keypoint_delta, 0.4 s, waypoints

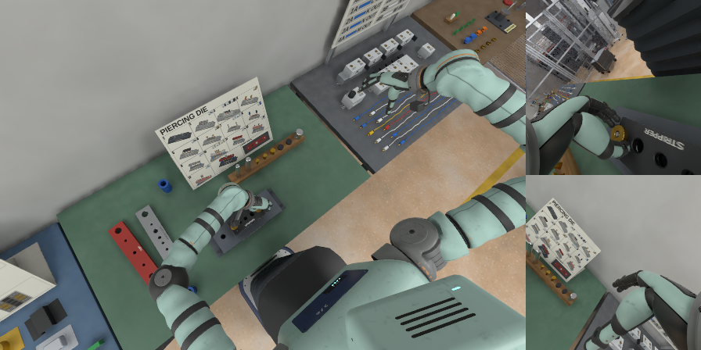R 362 540 445, 0 100 0, -61 0 79, 81, tips 13 -10 103, 20 89 104, 5 90 105. L 59 913 212, -1 100 1, -99 -1 -15, 33, tips 13 -17 105, 20 -62 105, 6 -63 106. Base. Camera 1844, 8 93 36, 100 -8 0

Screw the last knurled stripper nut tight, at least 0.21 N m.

R500501501t500500500i500500500m500500500 L499501501513500501491499497t500494500i500505500m500506500 B500500500
